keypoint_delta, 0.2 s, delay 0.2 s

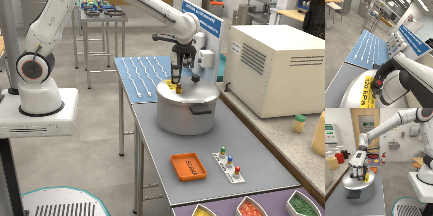R 87 531 1325, 0 100 0, 6 0 100, 29, tips 21 40 176, 34 91 178, 9 89 178, -14 61 79, -31 59 72. Base. Camera 735, 2 46 89, 100 -5 0

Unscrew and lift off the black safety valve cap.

R500502500499500484500500514t500491500i500510500m500512500r500499502l500499502
